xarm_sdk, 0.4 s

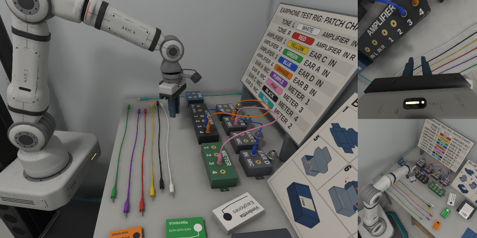R 515 145 881, 2 -1 -100, -29 -96 0, 20. Camera 640 -533 1281, -14 84 -53, 99 15 -1
arm.set_servo_cartesian([515.5, 144.7, 880.8, -180.0, -1.4, -17.1])
arm.set_gripper_position(157)

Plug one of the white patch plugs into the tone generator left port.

arm.set_servo_cartesian([497.4, 165.3, 879.4, -179.9, 10.7, -30.6])
